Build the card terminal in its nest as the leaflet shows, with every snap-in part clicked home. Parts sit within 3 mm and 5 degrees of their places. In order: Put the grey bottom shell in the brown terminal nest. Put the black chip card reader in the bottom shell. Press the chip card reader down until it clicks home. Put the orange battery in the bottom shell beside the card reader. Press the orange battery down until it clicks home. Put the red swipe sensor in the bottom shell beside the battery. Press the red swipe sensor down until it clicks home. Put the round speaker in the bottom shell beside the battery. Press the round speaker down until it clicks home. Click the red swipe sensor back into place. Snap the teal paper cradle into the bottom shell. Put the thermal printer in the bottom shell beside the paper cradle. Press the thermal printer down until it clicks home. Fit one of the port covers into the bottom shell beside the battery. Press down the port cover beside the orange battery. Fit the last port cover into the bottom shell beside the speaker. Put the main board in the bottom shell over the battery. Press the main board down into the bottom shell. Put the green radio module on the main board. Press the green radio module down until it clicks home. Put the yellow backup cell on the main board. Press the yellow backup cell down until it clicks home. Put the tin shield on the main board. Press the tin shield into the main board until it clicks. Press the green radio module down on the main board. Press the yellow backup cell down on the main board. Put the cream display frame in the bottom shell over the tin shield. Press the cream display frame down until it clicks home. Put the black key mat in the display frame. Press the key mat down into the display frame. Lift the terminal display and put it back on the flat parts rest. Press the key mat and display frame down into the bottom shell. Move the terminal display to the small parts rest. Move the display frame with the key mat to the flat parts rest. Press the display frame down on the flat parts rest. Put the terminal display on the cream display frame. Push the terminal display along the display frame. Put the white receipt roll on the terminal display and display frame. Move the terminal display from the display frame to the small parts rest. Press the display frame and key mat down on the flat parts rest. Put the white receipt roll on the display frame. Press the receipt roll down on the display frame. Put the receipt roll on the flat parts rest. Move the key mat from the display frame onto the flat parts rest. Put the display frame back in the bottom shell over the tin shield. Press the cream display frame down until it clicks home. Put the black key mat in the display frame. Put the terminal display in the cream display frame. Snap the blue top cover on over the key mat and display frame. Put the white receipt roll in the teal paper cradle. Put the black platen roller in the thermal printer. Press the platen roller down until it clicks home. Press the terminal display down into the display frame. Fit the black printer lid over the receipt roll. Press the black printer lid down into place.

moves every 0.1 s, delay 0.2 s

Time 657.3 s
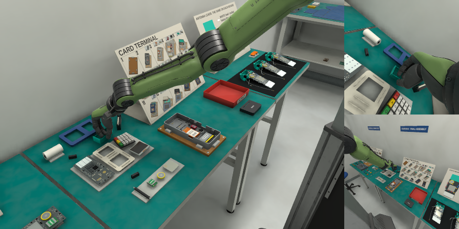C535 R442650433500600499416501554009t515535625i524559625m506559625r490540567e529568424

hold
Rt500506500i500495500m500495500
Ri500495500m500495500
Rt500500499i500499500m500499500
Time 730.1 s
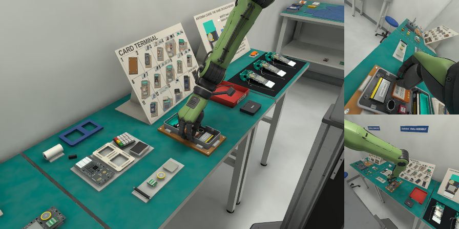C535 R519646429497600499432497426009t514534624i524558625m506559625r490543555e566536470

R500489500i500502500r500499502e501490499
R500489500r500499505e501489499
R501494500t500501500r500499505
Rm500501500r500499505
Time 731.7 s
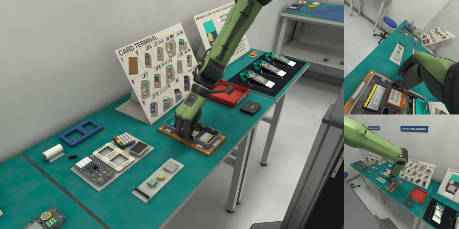C535 R516642427495600499432496427011t515534624i524560625m506560625r490540566e566534468

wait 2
R500502500
R500503500
R501504499e500504500
R500504499
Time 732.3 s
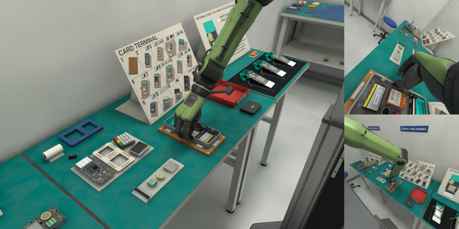C535 R516643427494600499432495427011t515534624i524560625m506560625r490540566e566535468

R499500500e501500500
R499500501t502499501
hold
hold
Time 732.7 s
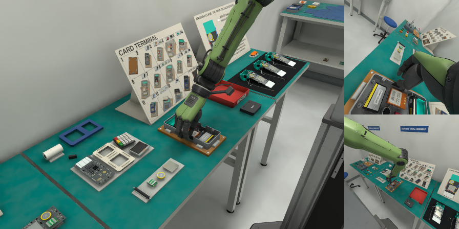C535 R516642427494600500432496427011t515534624i524560625m506560625r490540566e566535468

hold
hold
hold
Rt500500499
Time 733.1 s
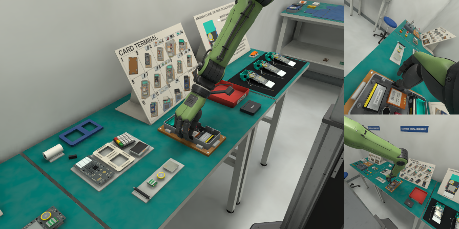C535 R516643427494600499432496427011t515534625i524560625m506560625r490540566e566535468

hold
R500501500
R500502500
R500503500t499500501
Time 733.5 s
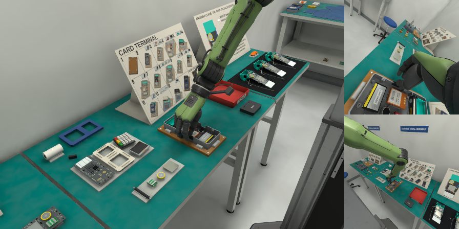C535 R516643427494600499432496427011t515534624i524560625m506560625r490540566e566535468

R500504500e501504500
R499505500t500499501
R499506501
Rt502498501
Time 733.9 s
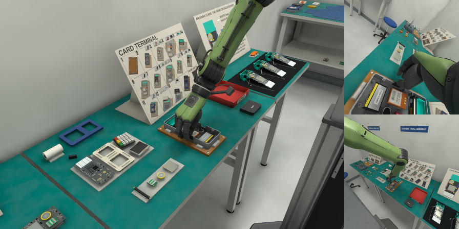C535 R516643426494600499432496427010t514535624i524560625m506560625r490540566e566535468

R499506501
Rt502497501
hold
hold
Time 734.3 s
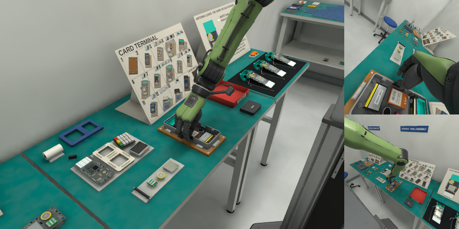C535 R516643426494600500432496427010t514535624i524560625m506560625r490540566e566535469

Rt503497501
R499505501
R499502501e503501498
R499499501t504497501e503498498
hold
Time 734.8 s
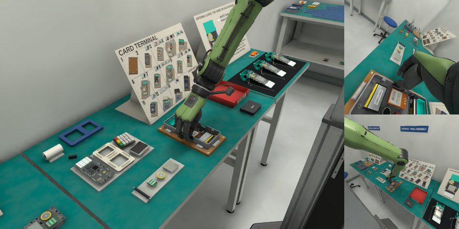C535 R516643426495600500432496427010t514534624i524560625m506560625r490540566e566535469

R500499500t501499501
Rt498501500
hold
Rt498502499
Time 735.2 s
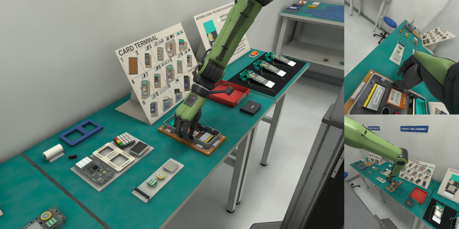C535 R516642427494600499432496427013t517532625i524560625m506560625r490540566e566535468

R499500500
R492497499501503500500
R484493498502507499500t500499500i500501500
R473490497503511499500
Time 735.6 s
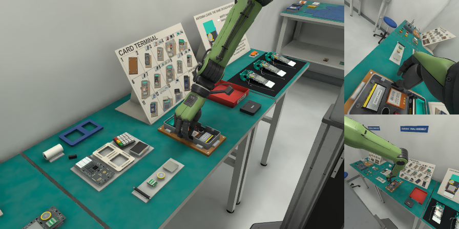C535 R516642427494600500432496427011t515534624i524560625m506560625r490540566e566535468

R466489497503515500500
R463490498503517501500
R465493500502518502500m500501500
R467495500501518503500
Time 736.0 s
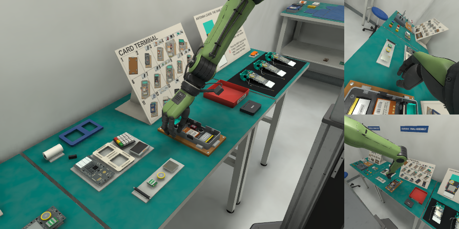C535 R504638425496600504420499440012t515533624i524560625m506560625r490540566e560533467

R469497500501518503500i500501500
R471498500501517503500
R472499500501517503500
R472499501501517503500
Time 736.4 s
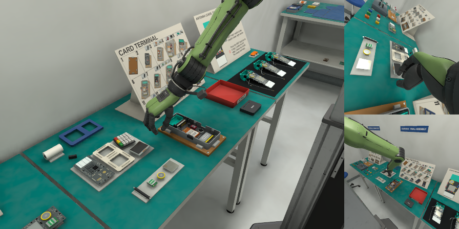C535 R490636425494600507407497463013t515533624i524561625m506561625r490540566e556535464

R473498501500518503500
R476498502499518502500
R477498501499518502500
R478497501500517502500
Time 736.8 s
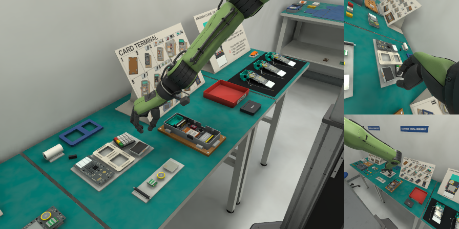C535 R479636425492599509401493487013t515533624i524561625m506561625r490540566e553541458

R479497501500517502500
R481497501499518501500
R482497501498518501500
R484496501498517501500
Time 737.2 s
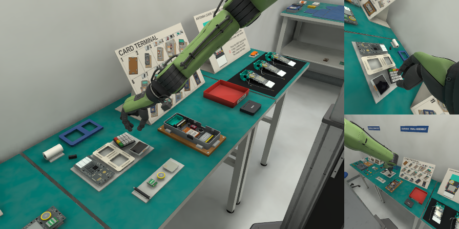C535 R470635425492599510401491512013t515533624i524561625m506561625r490540566e550545451

R486496501498517501500
R487496499498518501500
R487496499498518500500
R488495498498517500500
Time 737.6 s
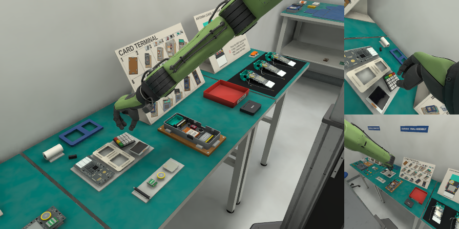C535 R463634425493599509408490537013t515533624i524561625m506561625r490540566e546549443

R490495497498517500500
R492495497497517500500
R493496497497518500500
R494495496497518500500
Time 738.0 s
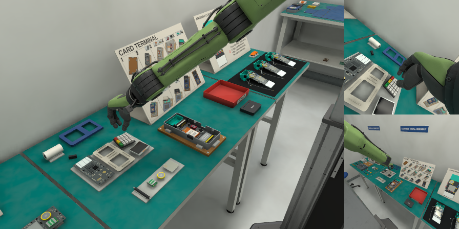C535 R458633423494600507420491560013t515533624i524561625m506561625r490540566e542551434

R495495495497517500500
R497495495497517500500
R498495495498517499500
R498495495498514499500
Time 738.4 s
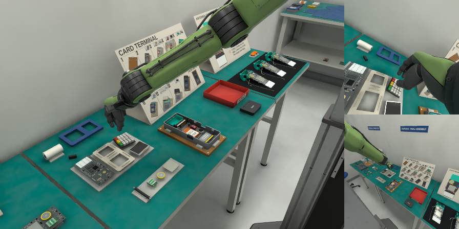C535 R455631421496600505438494578013t515533624i524561625m506561625r490540566e537551426

R499496496498511499500
R500498498499506500500
hold
hold
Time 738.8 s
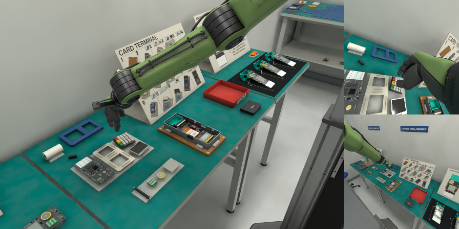C535 R454630419497600503454496589013t515533624i524561625m506561625r490540566e533550419

B502500499
B511500495
B523500490
B537499484
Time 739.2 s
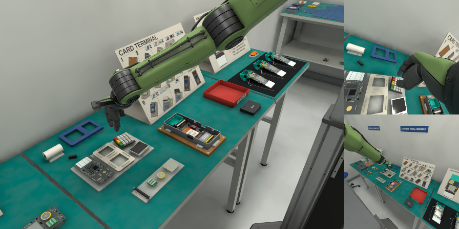C535 R454629419497600502454496589013t515533624i524561625m506561625r490540566e533550418

B548499479
B557499476
B562499474
B566498470
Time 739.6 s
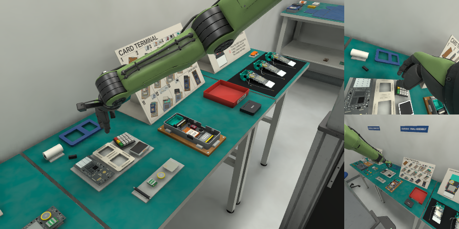C535 R445629416497600503458496591013t515533624i524561625m506561625r490540566e525550412

R501500501 B566498470
B563498473
B557499477
B549499479
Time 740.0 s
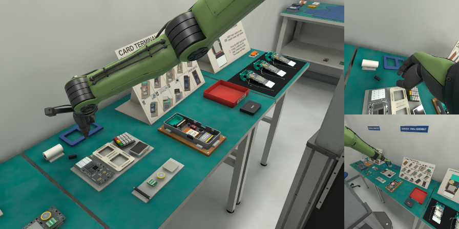C535 R430630411497600503466496594013t515533624i524561625m506561625r490540566e510550401

B538499483
R502498501 B526499488
R502498501 B512500496
hold
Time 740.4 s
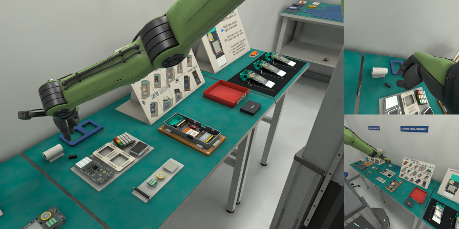C535 R419630408498600503472496596013t515533624i524561625m506561625r490540566e497550393

hold
hold
hold
hold
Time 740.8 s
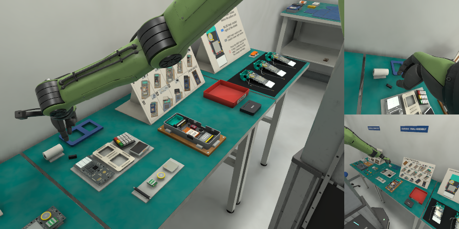C535 R418629408497600503472496596013t515533624i524561625m506561625r490540566e495550392

R499502499
R501507500e500507500
R501515500e500516500
R500523500e500522500
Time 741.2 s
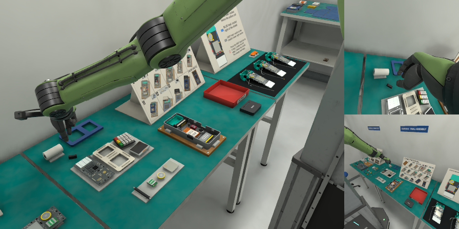C535 R418630408498600503472497596013t515533624i524561625m506561625r490540566e495550391

R499526500e499524499
R499525499e499523499
R500520499e501523501
R500511500
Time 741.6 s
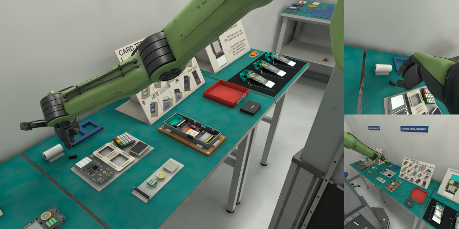C535 R418640408498600503472497596013t515533624i524561625m506561625r490540566e495558391

hold
hold
hold
hold
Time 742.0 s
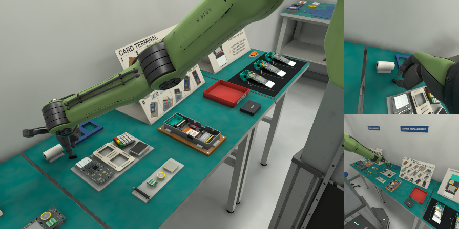C535 R418643408498600503472497596013t515533624i524561625m506561625r490540566e495564391

hold
R500501501500502500500
R500501502500504499500
hold
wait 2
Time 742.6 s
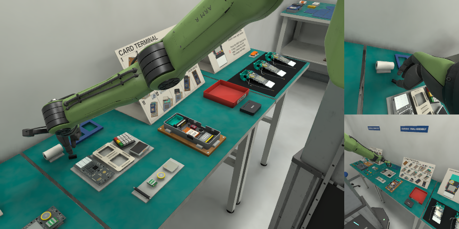C535 R418644409498600502475497597013t515533624i524561625m506561625r490540566e494563390

hold
R500502500e501505502
R500509500e501511502
R500515500e501517501
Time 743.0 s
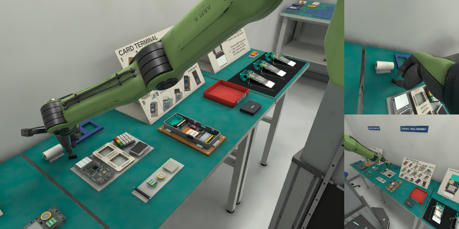C535 R418644409499600502475497597013t515533624i524561625m506561625r490540566e494563390

R500516500e500516500
R500511500
hold
hold
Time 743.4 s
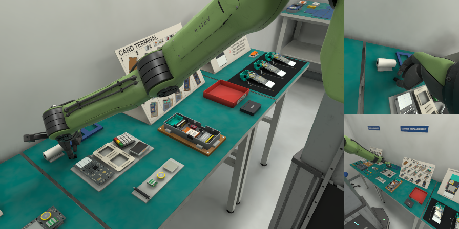C535 R418649409499600503475497597013t515533624i524561625m506561625r490540566e494569390

hold
hold
hold
Re501503501
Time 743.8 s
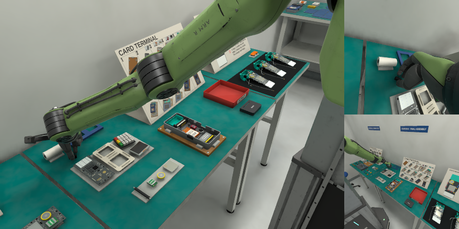C535 R418650409498600502475497597013t515533624i524561625m506561625r490540566e494569390

R500501500
R500502500
R500503500e500504500
R500504499
R500503500
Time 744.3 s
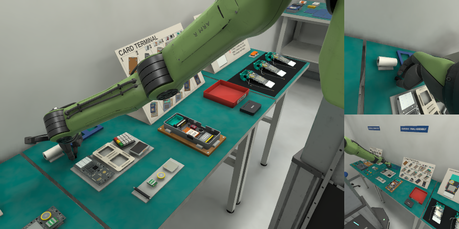C535 R418650409498600503475497597013t515533624i524561625m506561625r490540566e494570390

R500502500e500503501
Rt500499500
R500500500e500499500
hold
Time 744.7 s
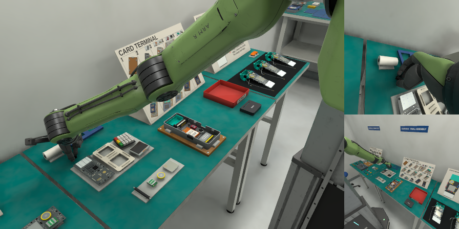C535 R418651409498600503475497597013t515533624i524561625m506561625r490540566e494571390

hold
hold
hold
Rt500505500i500495500m500495500
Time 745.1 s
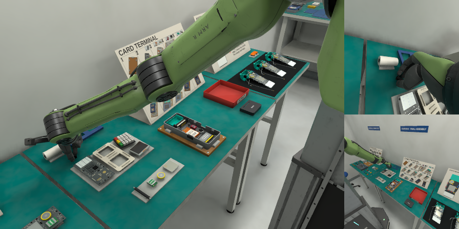C535 R418651409499600503475497597014t515532624i524561625m506561625r490540566e493571390

hold
Rt500505500i500494500m500495500
Rt500505500i500494500m500495500
Rt500500499i500497500m500497500
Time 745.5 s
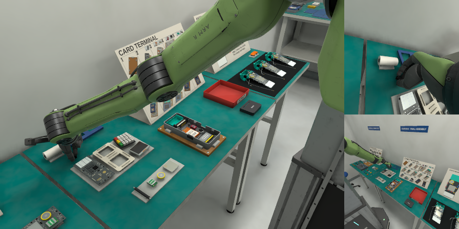C535 R418651409498600503475497597007t515535624i524558626m506557625r490540566e494571390

Rt500505498i499498499m500499499
R501500500t501510497i498496498m500497498r500500497
hold
Rm500496498r500500497
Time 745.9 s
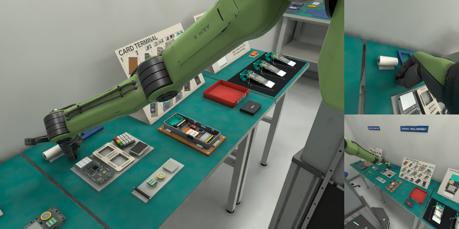C535 R418651409499600503475497597004t515535624i524555626m506555626r490540566e493571390

Ri499495498r500500497
hold
Rr500500497
hold
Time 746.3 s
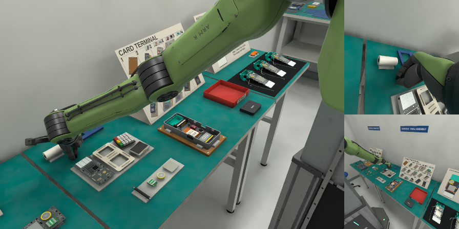C535 R418651409499600503475497597003t515537624i524555626m506555625r490540562e494571390

Rr500501497
hold
hold
R500498500r500501499
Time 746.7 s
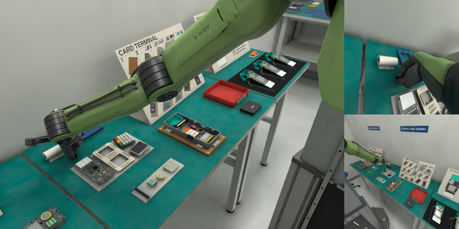C535 R418651409499600503475497597003t515537624i524555626m507555625r490541559e494571390

R500492500e499491499
R500484500e499482499
R500478499i499496499r500501499e500477499
R501479499e500478500
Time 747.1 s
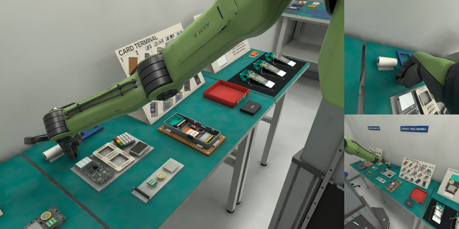C535 R418649409499600503475497597003t515537624i524555626m507555625r490542557e494570390

R501484500e500482499
R501492500
R500498500
hold
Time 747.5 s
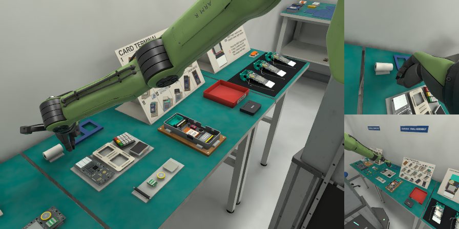C535 R418641409498600503475497597003t515537624i524555626m507555625r490543556e494561390

hold
hold
R499499505501497501500
R497498510501493502500
R496497515503488503500
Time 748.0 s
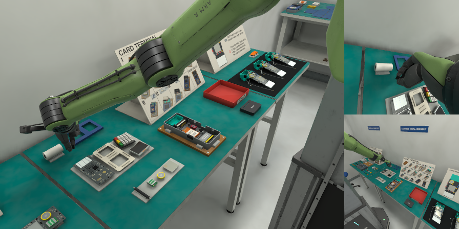C535 R418641409499600503475497597003t515537624i524555626m507555625r490543556e494561390

R494494517503485504500
R495493518504483504500
R495493515504483503500
R496493513504483503500
